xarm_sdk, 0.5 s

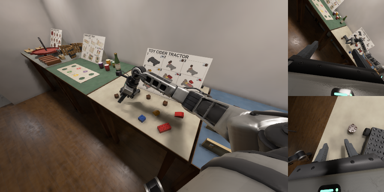R 580 -108 58, 27 50 -82, 88 -48 0, 52. L 334 411 372, 71 -55 -44, -39 -83 40, 110. Base. Head -26 40. Camera 116 -37 453, 68 -34 -65, -44 -90 0
right.set_servo_cartesian([580.1, -107.8, 58.3, -179.8, -34.5, 61.3])
right.set_gripper_position(405)
left.set_servo_cartesian([333.6, 411.0, 371.8, 137.3, -53.4, 11.7])
left.set_gripper_position(850)
base.move(0.0, 0.0, 0.0)
head.move(-26.3, 40.5)

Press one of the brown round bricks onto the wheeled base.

right.set_servo_cartesian([600.7, -105.8, 56.0, -179.7, -34.6, 63.6])
left.set_servo_cartesian([333.5, 411.0, 371.8, 137.3, -53.4, 11.7])
head.move(-26.2, 40.4)
